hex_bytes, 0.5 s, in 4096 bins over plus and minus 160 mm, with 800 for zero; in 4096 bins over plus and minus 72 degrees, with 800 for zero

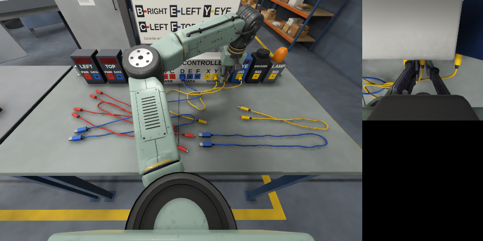R 210 372 562, 0 97 23, 100 0 1, 13. Base. Head 0 52. Camera 429, 0 78 62, 100 0 0

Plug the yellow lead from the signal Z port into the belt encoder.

7F88037FC7FD808803C457FC801800800800
